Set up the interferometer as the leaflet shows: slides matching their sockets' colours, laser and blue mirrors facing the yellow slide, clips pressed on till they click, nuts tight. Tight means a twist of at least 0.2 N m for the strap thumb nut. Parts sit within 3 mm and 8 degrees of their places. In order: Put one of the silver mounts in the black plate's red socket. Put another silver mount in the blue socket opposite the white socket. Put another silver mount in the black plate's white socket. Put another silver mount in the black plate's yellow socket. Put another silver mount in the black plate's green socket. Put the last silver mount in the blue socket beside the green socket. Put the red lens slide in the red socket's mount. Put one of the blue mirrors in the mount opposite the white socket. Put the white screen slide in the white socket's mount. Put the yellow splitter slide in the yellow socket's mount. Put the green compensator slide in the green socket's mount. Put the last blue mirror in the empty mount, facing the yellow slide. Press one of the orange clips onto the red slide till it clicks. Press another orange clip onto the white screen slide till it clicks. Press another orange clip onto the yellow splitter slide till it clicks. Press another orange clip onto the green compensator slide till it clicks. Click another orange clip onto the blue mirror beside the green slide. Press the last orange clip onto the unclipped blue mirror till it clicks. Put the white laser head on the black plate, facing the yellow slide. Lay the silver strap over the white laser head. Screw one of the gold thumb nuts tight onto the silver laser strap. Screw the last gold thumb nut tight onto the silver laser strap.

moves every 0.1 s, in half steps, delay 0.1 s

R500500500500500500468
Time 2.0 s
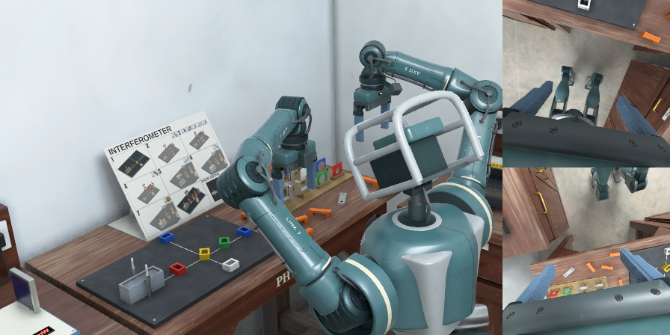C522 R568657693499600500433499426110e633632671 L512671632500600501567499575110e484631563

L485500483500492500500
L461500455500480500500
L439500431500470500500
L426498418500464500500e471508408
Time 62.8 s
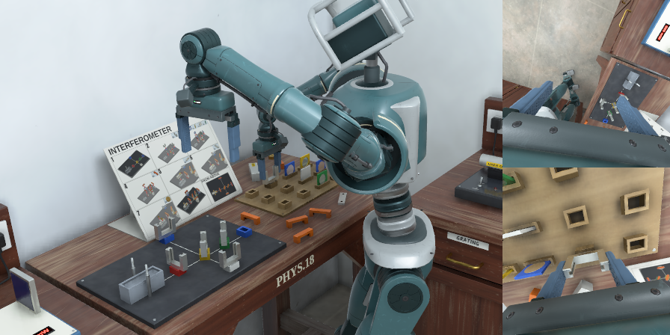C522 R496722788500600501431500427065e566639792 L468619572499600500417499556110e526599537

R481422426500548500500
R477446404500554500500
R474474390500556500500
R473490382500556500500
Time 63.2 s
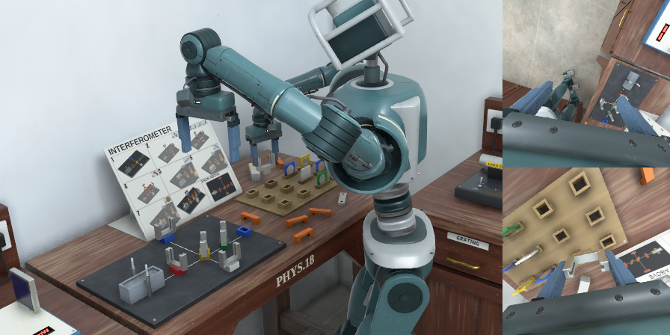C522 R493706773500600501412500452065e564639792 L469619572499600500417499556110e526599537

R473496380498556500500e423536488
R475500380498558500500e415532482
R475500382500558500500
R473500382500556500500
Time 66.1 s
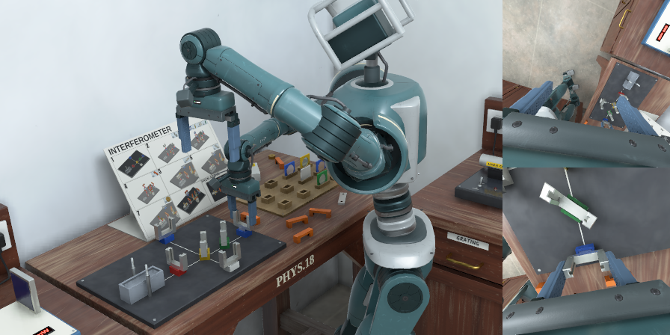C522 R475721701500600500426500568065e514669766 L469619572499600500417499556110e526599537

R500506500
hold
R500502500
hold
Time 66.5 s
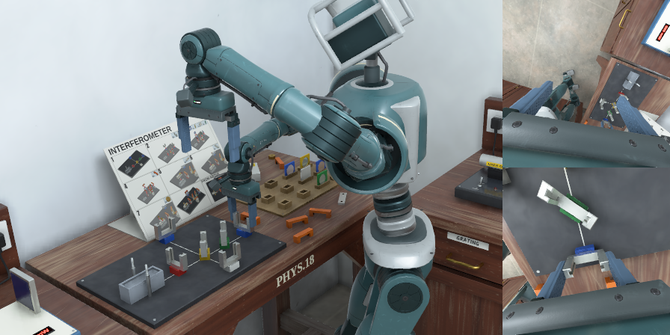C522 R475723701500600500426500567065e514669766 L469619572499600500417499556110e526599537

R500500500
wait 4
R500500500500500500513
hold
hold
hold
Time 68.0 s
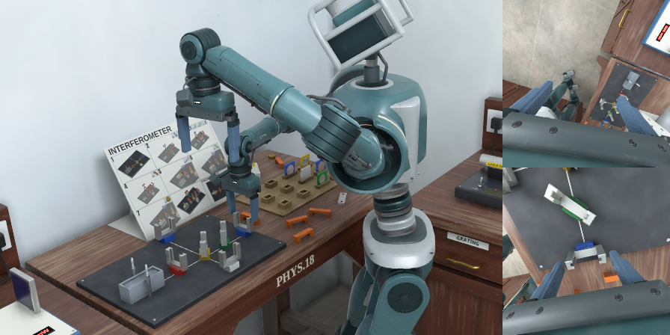C522 R476716702500600500426500567078e514666767 L468619572499600500417499556110e526599537

R563470589
R569488595
R565498597
R559500601
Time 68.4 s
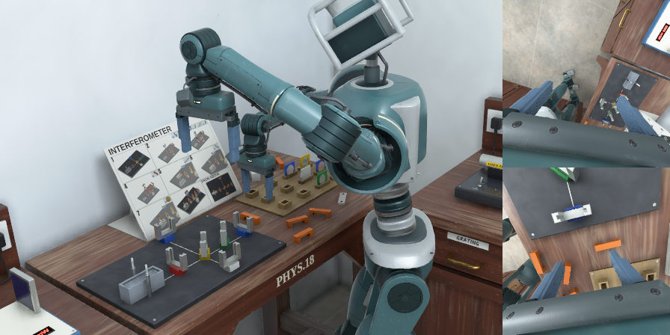C522 R489709719499600500426499568078e531659782 L469619572499600500417499556110e526599537

R556500605
R556500605
R556500603
R561500601
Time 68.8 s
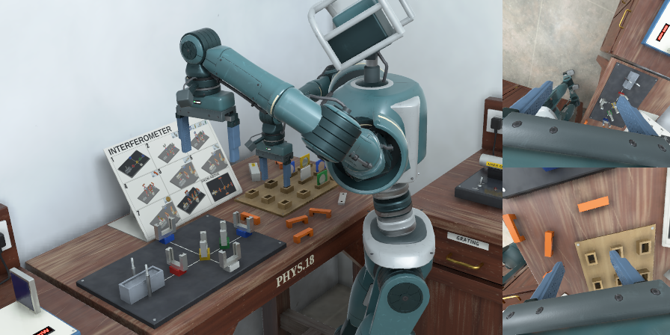C522 R502709742500600500426500567078e558645792 L469619572499600500417499556110e526599537

R569500595
R575500592e602418476
R582500584e595424465
R584498581e587428458
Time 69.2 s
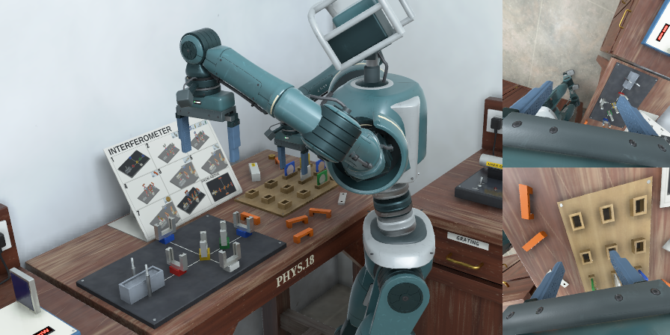C522 R517709762500600500426500567078e582626789 L469619572499600500417499556110e526599537

R586498581e576436454
R584500583e562448454
R580504584e551464460
R572508588e534480470
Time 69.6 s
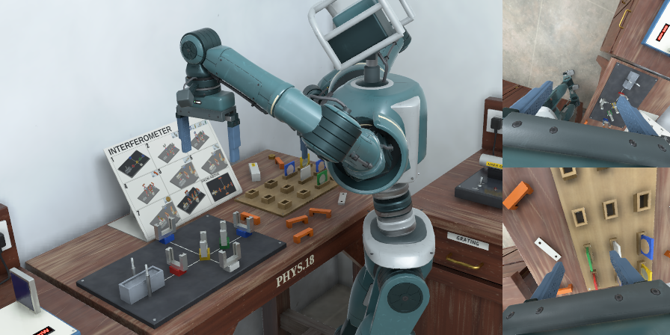C522 R536709780500600500426500568078e599612779 L469619572499600500417499556110e526599537

R560522579e519496485
R549534562
R535538545
R522534528
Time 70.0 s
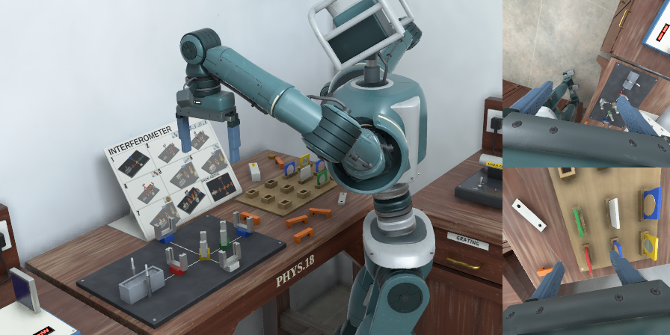C522 R550714796499600500426500568078e604610775 L469619572499600500417499556110e526599537

R509520515
R502506504
R500500500
hold
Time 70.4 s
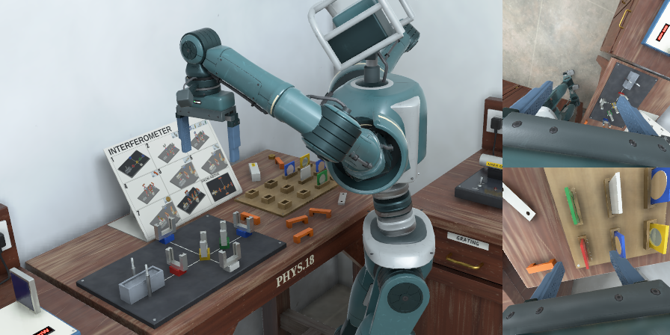C522 R553718800500600500426500568078e603612777 L469619572499600500417499556110e526599537

R500502500500500500460
R500516498500500500460
R502530498500500500460
R502530498500500500460
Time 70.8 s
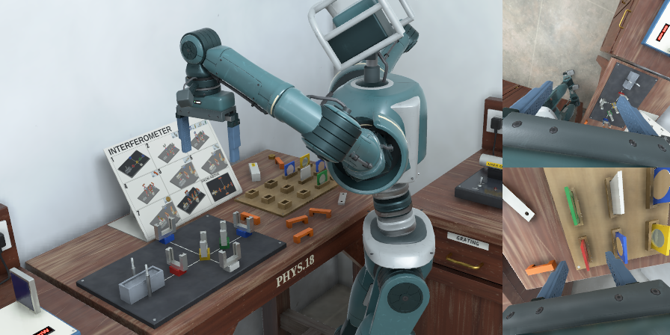C522 R553721799500600500426500568060e602612777 L469619572499600500417499556110e526599537

R500524498500500500466
R502514500
hold
hold
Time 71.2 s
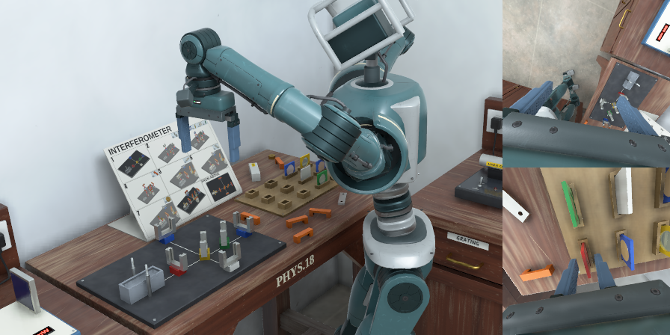C522 R553725799500600500426500568024e600614779 L469619572499600500417499556110e526599537

hold
R500500498500500500478
hold
R500500500
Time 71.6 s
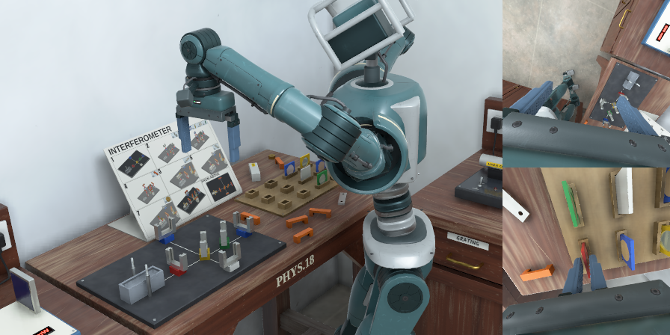C522 R553725799500600500426500568008e600614779 L469619572499600500417499556110e526599537

hold
hold
hold
R496466496500496500500
R491428491500492500500e534474470
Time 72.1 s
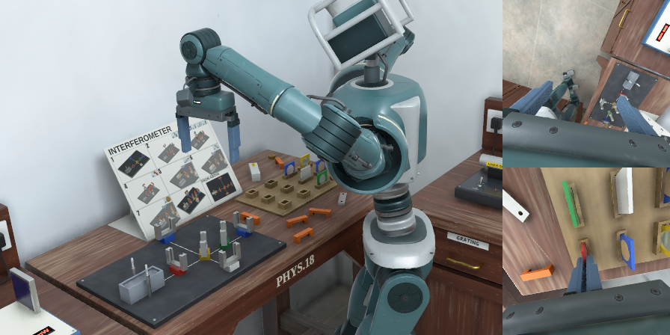C522 R553725799500600500426500568004e600614779 L469619572499600500417499556110e526599537

R481404481500484500500
R472398468498478500500
R454414446498474500500
R437440427498472500500
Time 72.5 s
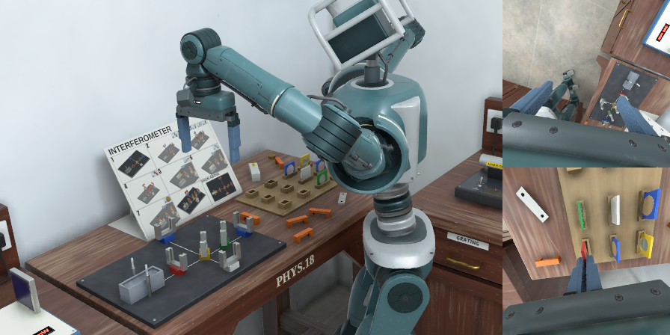C522 R550706795500600500419500559004e606607772 L469619572499600500417499556110e526599537

R424470416500472500500e472512526
R416490413500472500500e451530544
R408500417498472500500e432544557
R406502423498474500500e417560560
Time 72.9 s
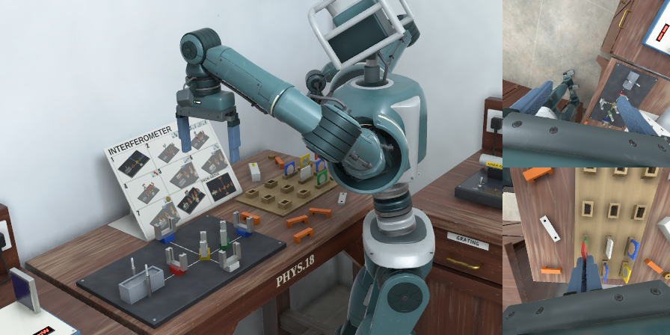C522 R536698781500600500410500543004e601609777 L469619572499600500417499556110e526599537

R408500421500474500500e405576557
R412500415500474502500e398590548
R419500408500474502500
R425500402500474502500
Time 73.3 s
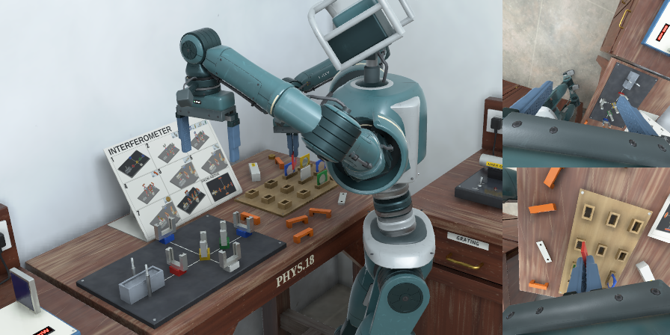C522 R514698761500600500402500522004e581625789 L469619572499600500417499556110e526599537

R434500397500472500500
R440500393498472500500
R444500391498474502500
R444500391500474502500
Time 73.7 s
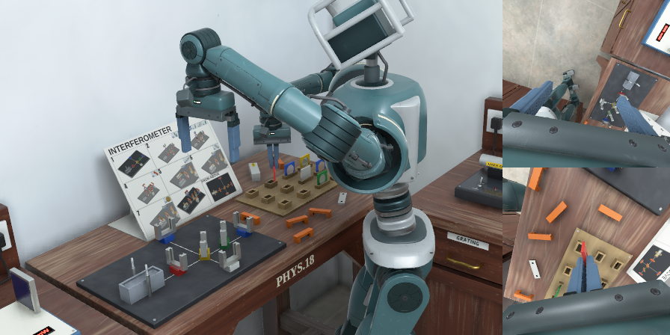C522 R498698740500600500400500502004e553648791 L469619572499600500417499556110e526599537

R438500393500472500500
R430500396498472500500e377526429
R427500400498474500500e387488431
R425498404500474502500e397484424
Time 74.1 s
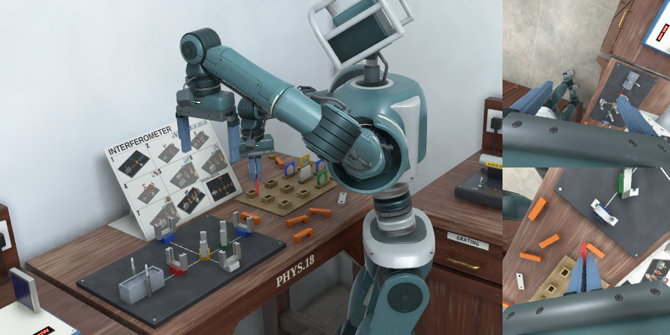C522 R484698717501600500402501481004e525660778 L468619572499600500417499556110e526599537

R423498404500472502500e410492417
R423500404498472502500
R423500404498474502500
R423500404498474502500
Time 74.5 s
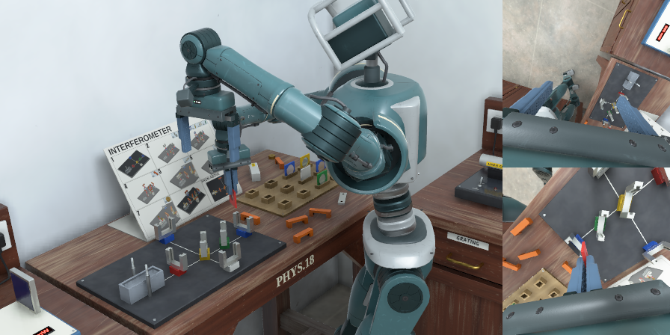C522 R467697696501600500408501462004e504658760 L469619572499600500417499556110e526599537

R423500404498472502500
R423502404498472502500
R421502404500474502500
R423504406500474502500
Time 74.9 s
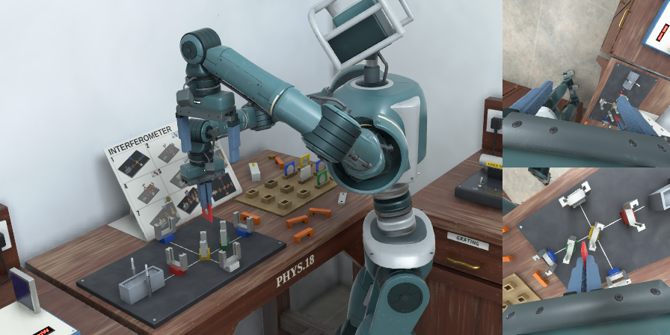C522 R450697676501600500417501444004e491655738 L469619572499600500417499556110e526599537

R432512417498476502500
R443522432498478502500
R456528451498484502500
R468528466498488502500
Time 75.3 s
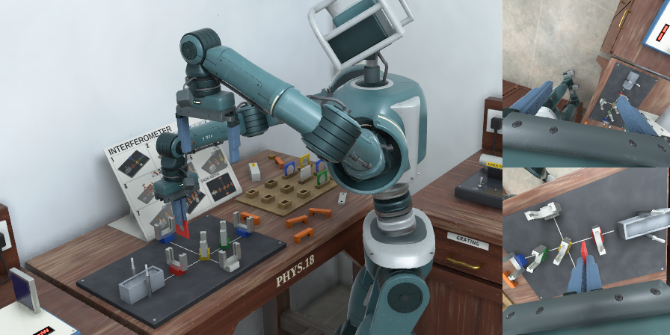C522 R436699658501600501428501430004e487650712 L469619572499600500417499556110e526599537

R483524485
R494518496
R498510502
hold
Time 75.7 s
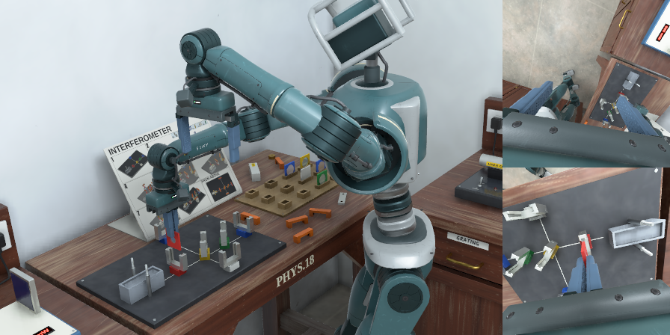C522 R432704653500600500432500427004e487650704 L469619572499600500417499556110e526599537

hold
hold
R500500500
R504502498
R506506496502498502500
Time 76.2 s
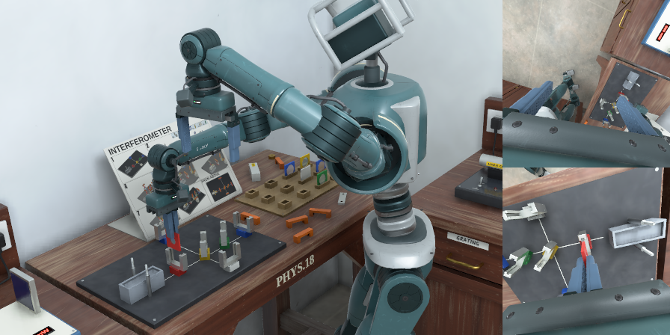C522 R431705653500600500432500427004e487650704 L469619572499600500417499556110e526599537

R504506496
R502506498500500500500
R500508500
R500510500
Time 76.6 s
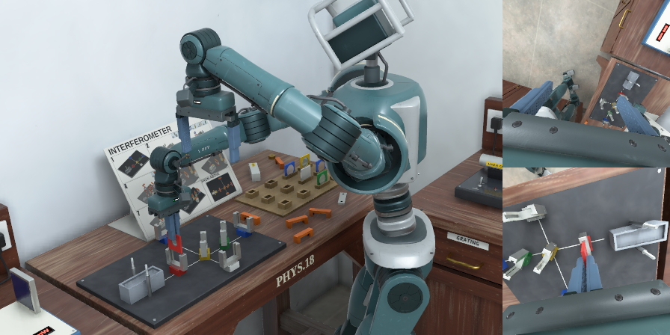C522 R432706653499600500433500426004e487651704 L469619572499600500417499556110e526599537

R500512500
R500512500
R500512500
R500512500
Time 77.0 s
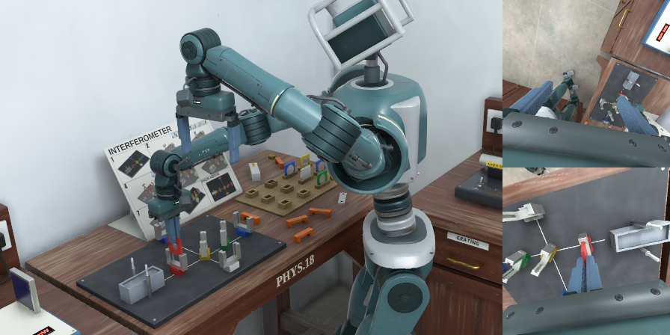C522 R432709653500600500432500426004e488652704 L469619572499600500417499556110e526599537

R500510500
R500510500
R500512500
R500512500
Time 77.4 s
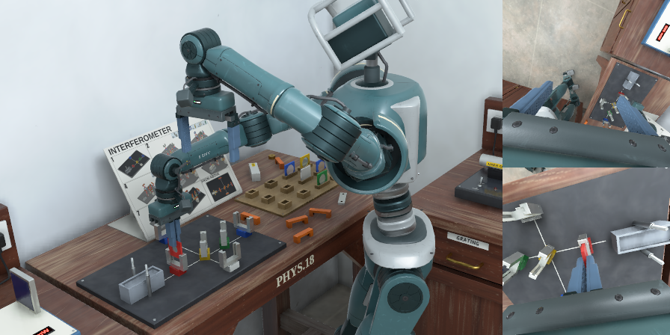C522 R432711653500600500432500426004e488653703 L469619572499600500417499556110e526599537

R500510500
R500510500
R500512500
R500512500
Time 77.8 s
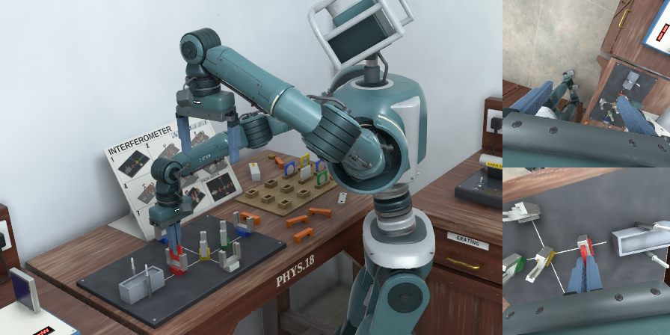C522 R432713653500600500432500426004e488654703 L469619572499600500417499556110e526599537

R500512500
R500510500
R500506500
hold
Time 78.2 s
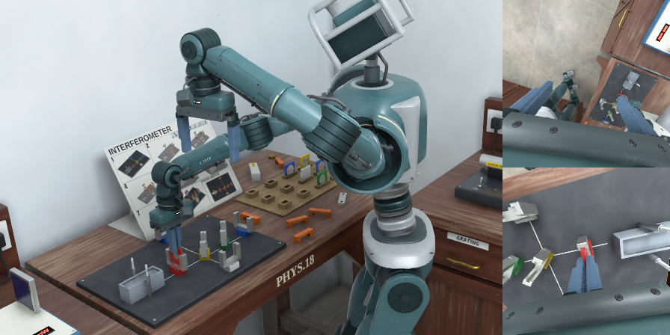C522 R432716653500600500432500426004e489655702 L469619572499600500417499556110e526599537

hold
R500500500
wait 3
R500500500500500500518
hold
hold
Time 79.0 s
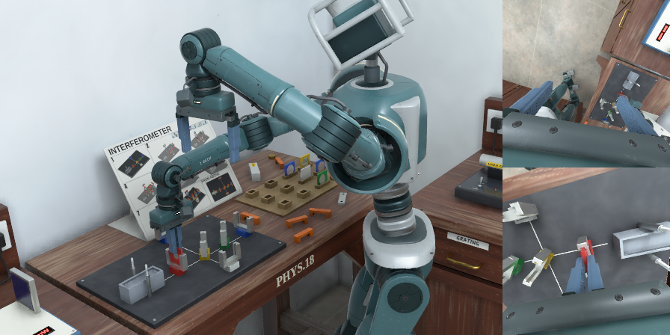C522 R432716653500600500433500426011e489655702 L469619572499600500417499556110e526599537

hold
hold
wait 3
R502466504500504500500
R505430514500510500500
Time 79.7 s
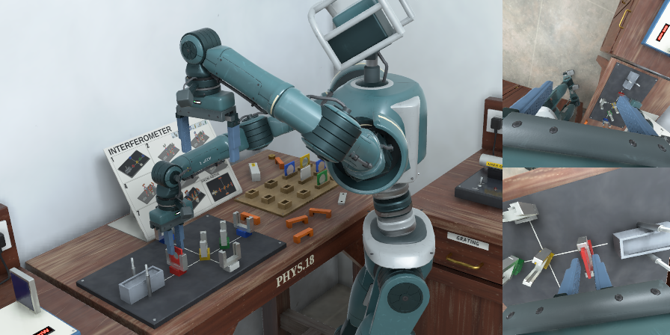C522 R432715653500600500432500426022e489655702 L469619572499600500417499556110e526599537

R517414537500520500500
R531420565500528500500
R545448592500530498500
R554478606498530498500
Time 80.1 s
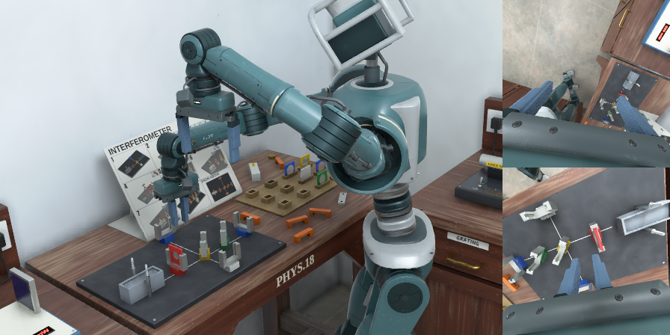C522 R437697663499600500421499438022e487650716 L469619572499600500417499556110e526599537

R558498615500530498500
R557500617500532498500e541522619
R560502615500532498500
R560502615500530498500
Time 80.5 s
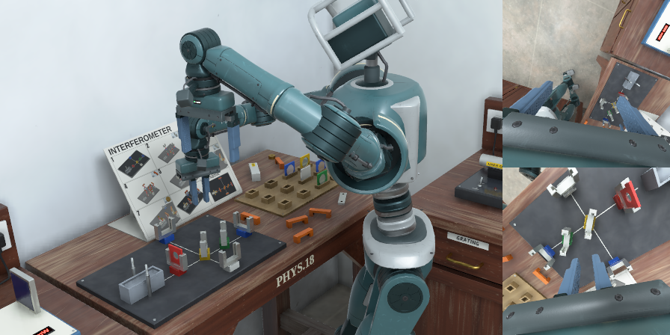C522 R450696687499600500409499458022e493653744 L469619572499600500417499556110e526599537

R558502615500530498500
R558502615500532498500
R558504615500532498500
R558504615500530498500
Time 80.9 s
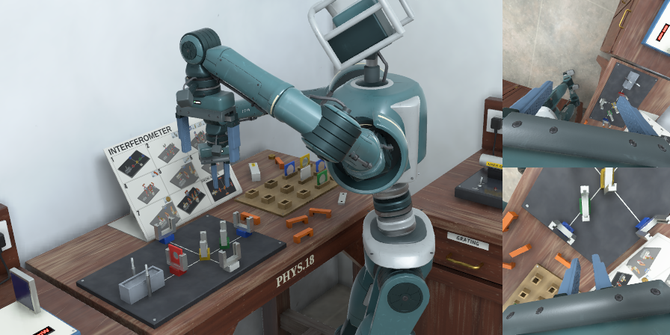C522 R463696712499600500402499480022e508654767 L469619572499600500417499556110e526599537

R558504615500530498500
R558504615500532498500
R558508615500532498500
R558510615500530498500
